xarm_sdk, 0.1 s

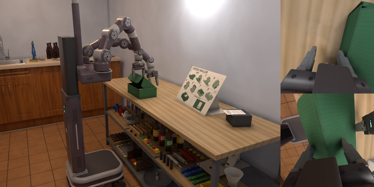R 424 -29 166, 5 13 -99, 100 -4 5, 81. L 585 -16 74, 7 -24 -97, -100 1 -8, 59. Base. Camera -469 -1830 602, 43 86 -28, 89 -45 -1
right.set_servo_cartesian([423.6, -28.8, 165.7, 177.2, -7.6, 88.0])
right.set_gripper_position(729)
left.set_servo_cartesian([585.2, -16.4, 73.8, -175.3, -14.0, -91.8])
left.set_gripper_position(535)
base.move(0.0, 0.0, 0.0)

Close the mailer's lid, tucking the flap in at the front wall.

right.set_servo_cartesian([433.7, -29.1, 155.1, 177.2, -7.7, 88.5])
right.set_gripper_position(723)
left.set_servo_cartesian([581.6, -16.0, 72.7, -175.5, -13.9, -91.7])
left.set_gripper_position(542)
